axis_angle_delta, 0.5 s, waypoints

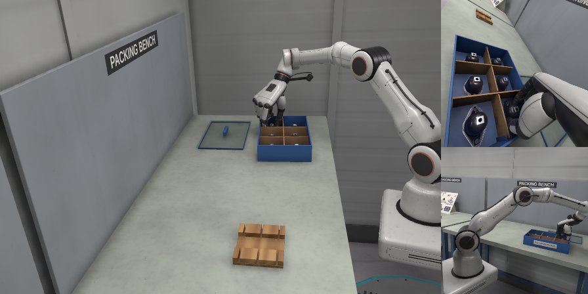R 635 -297 32, 0 0 -100, 47 88 0, 20, tips 21 37 176, 21 94 178, 9 64 89, -14 61 79, -31 60 72. Base. Camera 218 1177 655, 37 -83 -42, -92 -38 -6

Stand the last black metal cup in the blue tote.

position: 0.0 0.1 -0.2; rotation: -0.65 -0.72 -0.22 0.5; gripper: 2.2; thumb: 0.0 -0.1 0.0; index: 0.0 0.1 0.0; middle: 0.0 -0.1 0.0; ring: 0.0 0.0 0.0; little: 0.1 0.0 0.0
base: 0.0 0.0 0.0
